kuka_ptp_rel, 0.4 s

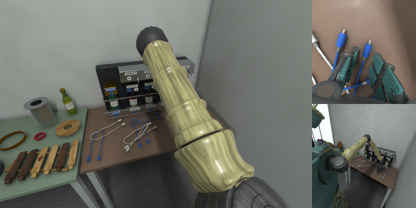R joints 115 18 -42 96 55 -41 164, 566 -700 27, -3 6 -100, 93 37 -1, 34. Torso joints 639. Base. Head -42 37. Camera 116 -60 761, 59 -53 -60, -67 -74 0

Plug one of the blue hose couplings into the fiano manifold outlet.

PTP_REL {A1 -0.43, A2 0.38, A3 0.53, A4 -0.18, A5 0.40, A6 0.70, A7 -0.34}
